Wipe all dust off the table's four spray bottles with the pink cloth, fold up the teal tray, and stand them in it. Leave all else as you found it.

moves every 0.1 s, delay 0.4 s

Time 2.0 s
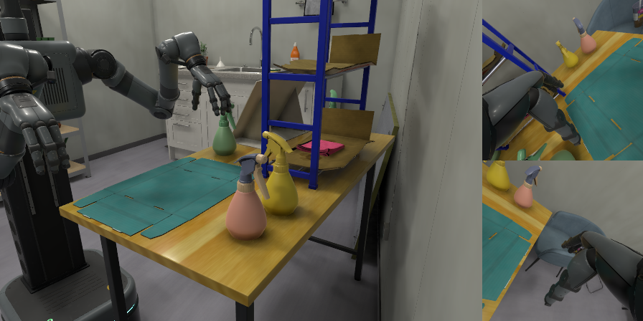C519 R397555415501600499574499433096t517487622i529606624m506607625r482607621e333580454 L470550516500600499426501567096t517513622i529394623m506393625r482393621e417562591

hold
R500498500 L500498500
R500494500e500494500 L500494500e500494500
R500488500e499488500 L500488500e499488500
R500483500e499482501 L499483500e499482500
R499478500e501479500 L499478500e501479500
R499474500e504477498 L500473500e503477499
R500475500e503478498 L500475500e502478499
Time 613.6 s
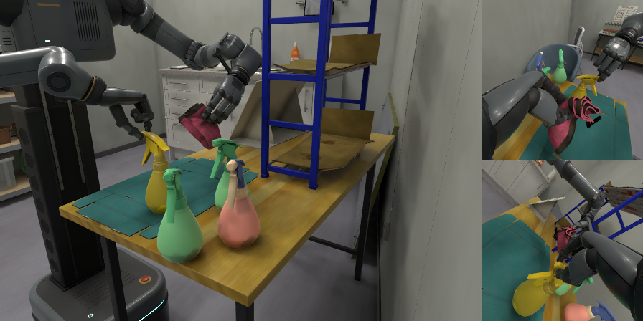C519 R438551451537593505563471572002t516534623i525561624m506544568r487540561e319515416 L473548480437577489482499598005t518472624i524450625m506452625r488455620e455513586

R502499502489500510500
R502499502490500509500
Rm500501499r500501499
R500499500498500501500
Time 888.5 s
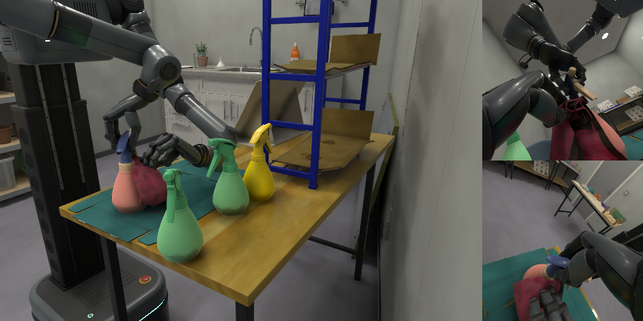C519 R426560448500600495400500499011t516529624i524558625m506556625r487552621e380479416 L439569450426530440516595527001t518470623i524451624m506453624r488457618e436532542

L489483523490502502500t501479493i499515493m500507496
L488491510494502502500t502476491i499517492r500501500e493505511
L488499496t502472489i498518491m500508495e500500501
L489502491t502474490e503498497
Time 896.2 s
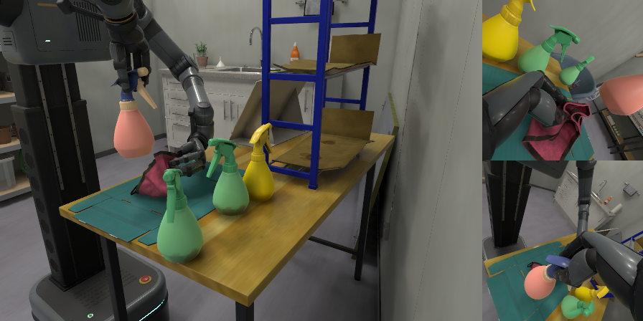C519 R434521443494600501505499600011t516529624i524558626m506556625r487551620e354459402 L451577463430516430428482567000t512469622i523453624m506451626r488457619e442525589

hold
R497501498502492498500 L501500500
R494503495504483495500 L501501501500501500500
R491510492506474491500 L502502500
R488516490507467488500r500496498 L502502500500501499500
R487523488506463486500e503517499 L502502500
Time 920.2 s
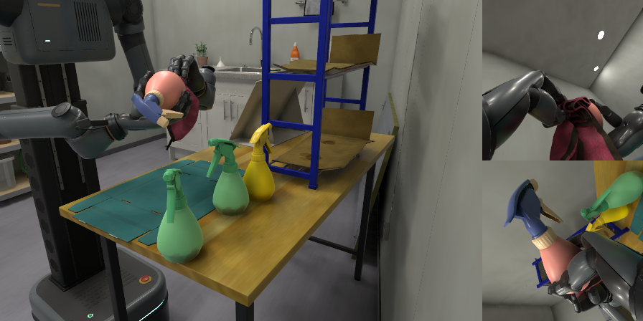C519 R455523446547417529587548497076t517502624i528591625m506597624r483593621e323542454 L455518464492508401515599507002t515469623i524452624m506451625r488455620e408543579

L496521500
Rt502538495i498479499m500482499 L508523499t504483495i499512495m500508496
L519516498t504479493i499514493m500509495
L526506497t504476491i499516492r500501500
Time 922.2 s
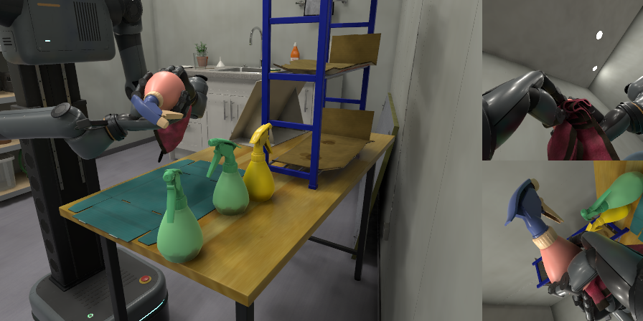C519 R455523446547417529587548497074t517503623i528590625m506596624r483593621e323542454 L450526463492508401515599507001t515469622i524452624m506451626r488457619e401544577

L477484500
L472496501
L477510501
L486520501
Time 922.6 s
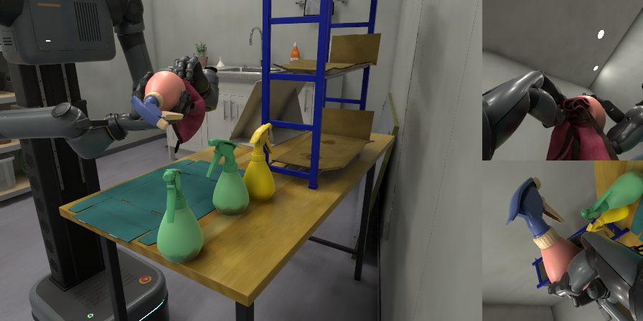C519 R455523446547417529587548497074t517502623i528590625m506596624r483593621e323542454 L457517462492509401515599507001t515469622i524452624m506451626r488457619e408543575

L498523500
L510521499
L517512498
L520501497
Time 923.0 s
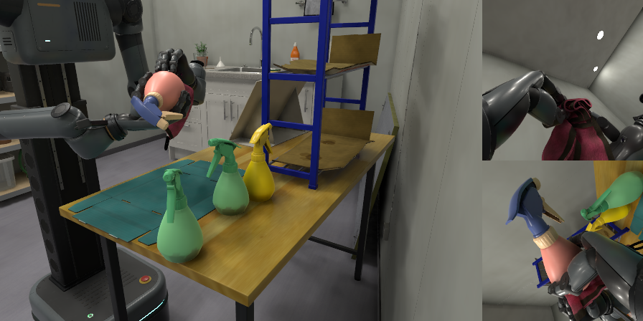C519 R455523446547417529587548497074t517503623i528590625m506596624r483593621e323542454 L447517463492509401515599507001t515469622i524452624m506451626r488457619e400544578

L515492496
L509486497
L501484498
L495484498
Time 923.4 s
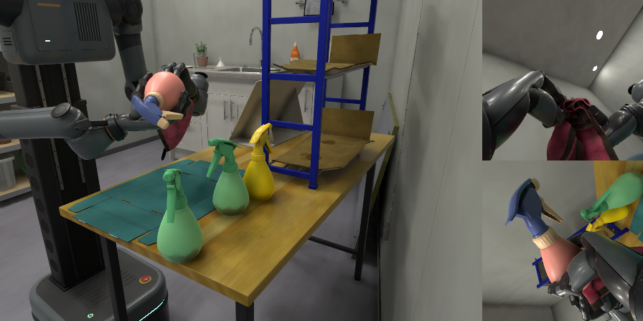C519 R455523446547417529587548497074t517503623i528590625m506596624r483593621e323542454 L452524463492508401515599507001t515469622i524452624m506451626r488457619e402544575

L489489499
L485496500
L484505500
L487513500
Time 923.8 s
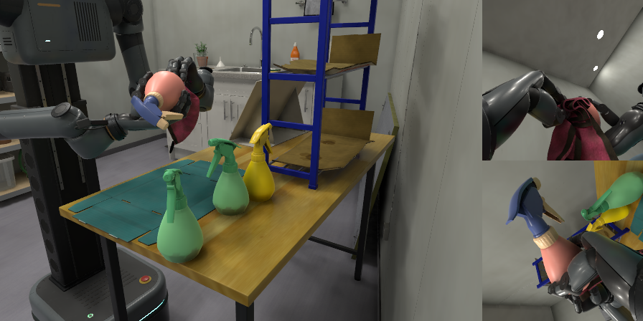C519 R455523446547417529587548497074t517503623i528590625m506596624r483593621e323542454 L454519462492509401515599507001t515469622i524452624m506451626r488457619e405544575

L496518500
L507519499
L516514498
L522505497
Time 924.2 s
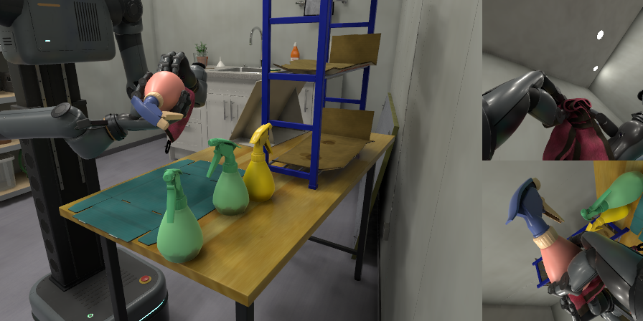C519 R455523446547417529587548497074t517503623i528590625m506596624r483593621e323542454 L449517463492509401515599507001t515469622i524452624m506451626r488457619e401544577

L521493496
L516483496
L510484497
L504491498
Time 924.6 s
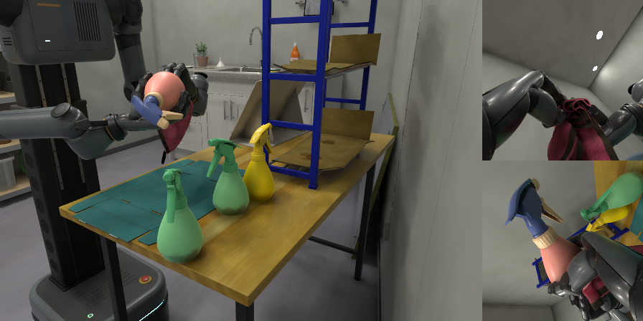C519 R455523446547417529587549497074t517503623i528590625m506596624r483593621e323542454 L451524463492508401515599507001t515469622i524452624m506451626r488457619e400544575

hold
hold
hold
hold
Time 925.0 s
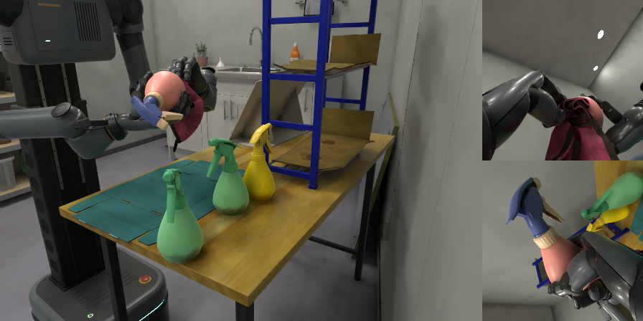C519 R455523446547417529587548497074t517503623i528590625m506596624r483593621e323542454 L457520462492509401515599507001t515469622i524452624m506451626r488457619e406544573

L501499500
L502499509e504498510
L505498519e504496517
L516495530t505470488i498520490m500511493
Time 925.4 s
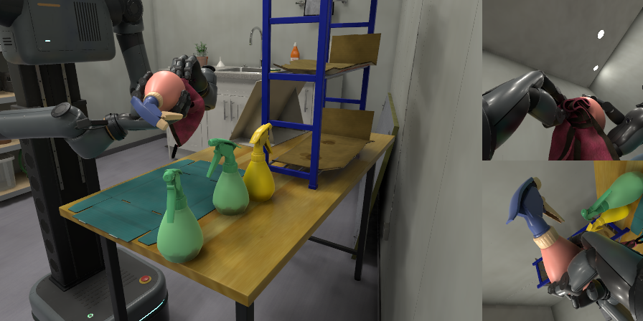C519 R455523446547417529587548497074t517503623i528590625m506596624r483593621e323542454 L457519462492509401515599507001t515469622i524452624m506451626r488457619e406544573

L528493536t504477492i499515493m500509495r500499501
L537491536t503485495i499511495m500507496r500498501
L542491532t504482495i499512495m500508496e523494507
L536493525t504479493i499515493m500509495
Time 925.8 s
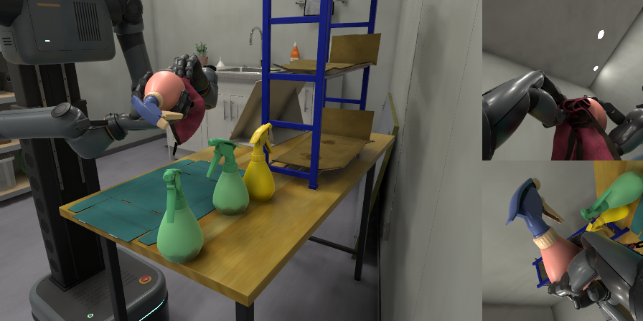C519 R455523446547417529587548497074t517503623i528590625m506596624r483593621e323541454 L459519468492509401515599507001t515469622i524452624m506451626r488457619e407543578

L526494518t505475491i499517492m500510494
L512497509t504479493i499515493m500509495
L503498502t503486496i499511495m500507496r500499500
hold
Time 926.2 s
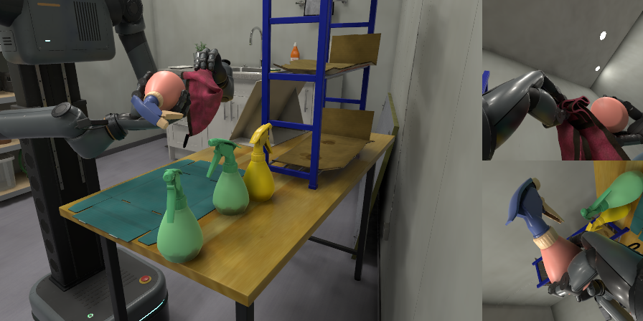C519 R455523446547417529587548497074t517503623i528590625m506596624r483593621e323541454 L475515482492509401515599507001t515469623i524451624m506451626r488456620e415540582

hold
hold
hold
hold
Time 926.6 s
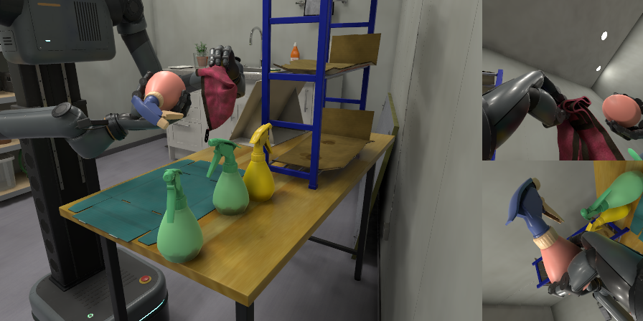C519 R455523446547417529587548497074t517503623i528590625m506596624r483593621e323541454 L480514486492509401515599507002t515469623i524451624m506451626r488455620e417540582

hold
hold
hold
hold
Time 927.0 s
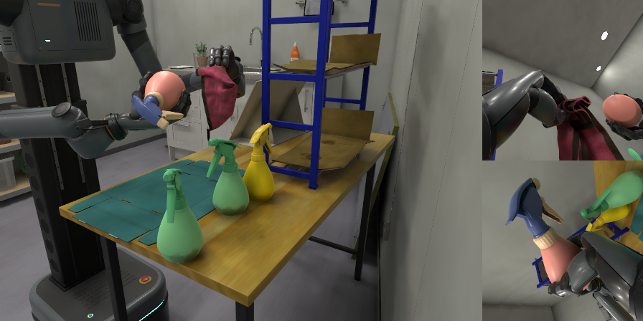C519 R455523446547417529587548497074t517503623i528590625m506596624r483593621e323541454 L480514486492508401515599507002t515469623i524451624m506451626r488454620e417540582

hold
hold
hold
hold
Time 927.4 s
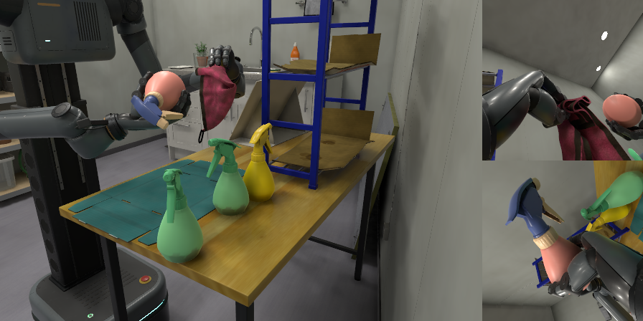C519 R455523446547417529587548497074t517503623i528590625m506596624r483593621e323541454 L480514486492509401515599507002t515469623i524451624m506451625r488454620e417540582

hold
hold
hold
hold
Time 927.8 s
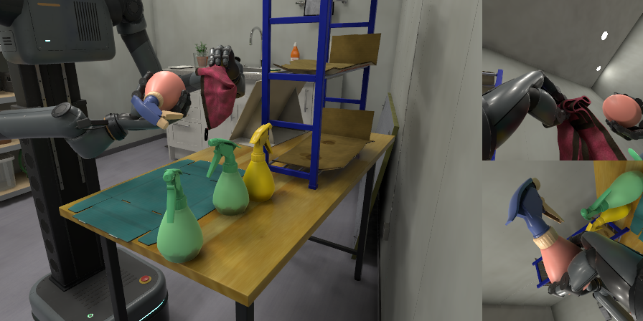C519 R455523446547417529587548497074t517503623i528590625m506596624r483593621e323541454 L480514486492509401515599507002t515469623i524451624m506451625r488454620e417540582

hold
hold
hold
hold
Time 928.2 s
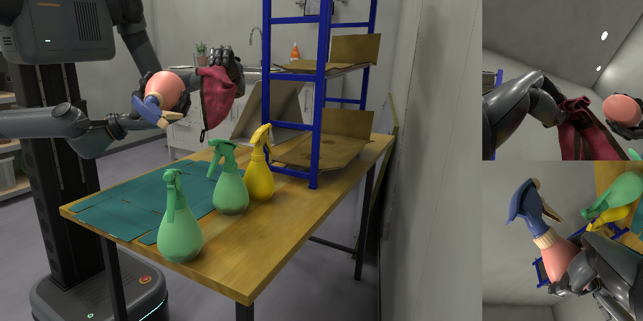C519 R455523446547417529587548497074t517503623i528590625m506596624r483593621e323541454 L480514486492509401515599507002t515469623i524451624m506451625r488454620e417540582

hold
hold
hold
hold
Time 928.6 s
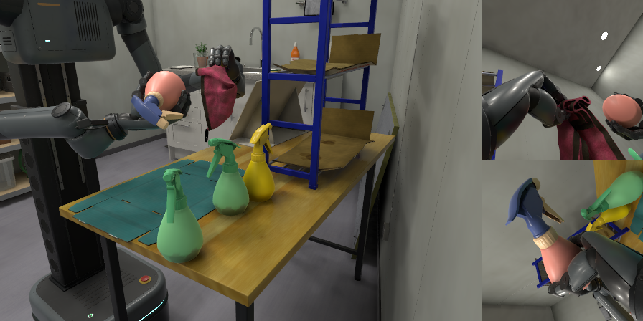C519 R455523446547417529587548497074t517503623i528590625m506596624r483593621e323541454 L480514486492509401515599507002t515469623i524451624m506451625r488454620e417540582

hold
hold
hold
R500508501492501501500 L497505498505503502500
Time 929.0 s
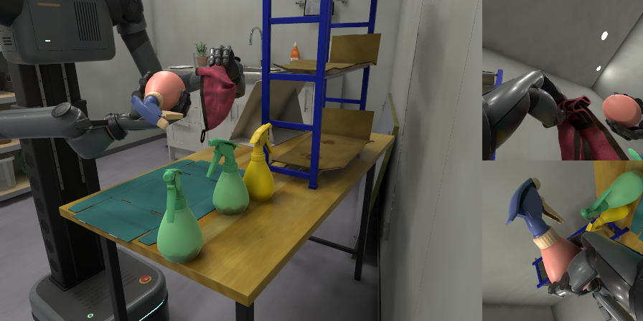C519 R455523446547417529587548497074t517503623i528590625m506596624r483593621e323541454 L480514486492509401515599507002t515469623i524451624m506451625r488454620e417540582

R499518502483502503500 L494511495512507505500
R499528504473504505500 L491516492519511508500
R499535506465505505500 L489519490523513509500t504484495i499512495e527482521
R498539505461505506500 L488521489525514510500e532479520
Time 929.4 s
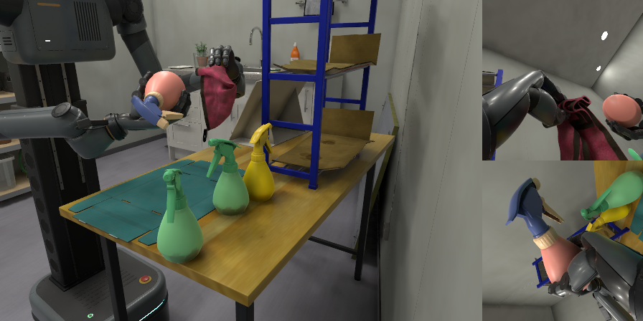C519 R455523447547417530587548497074t517503623i528590625m506596624r483593621e323541454 L479514486491509401515599508002t515469623i524451624m506451625r488454620e418540583

R497539504461504507500 L489521489526513511500t504480494i499514494m500508496
R495539502461504507500 L491521490528511511500t505476492i499515493m500509495r500501500
R493539498461503507500 L494520492529508511500t505472490i499516492m500510495
R491540495461503507500e491485474 L497520494529505511500t506469487i499518491m500511494r500502499
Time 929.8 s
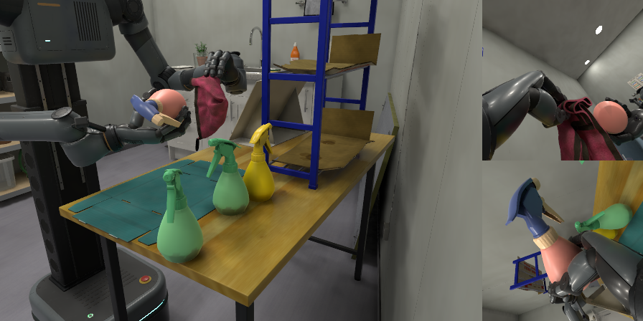C519 R455535449554435554584548474074t517503623i528590625m506596624r483593621e321540451 L475521483475531408508595530002t515469623i524451624m506451625r488454620e425535589

R491538494464502507500 L500518496528502510500t507466485i498520489m500512493r500502499
R492532494472502506500 L502514498524499508500
R494525495480501504500e500488481 L502510500519498505500
R495521497484501503500e497506510 L502508500516498504500t507469487i499518491m500510494
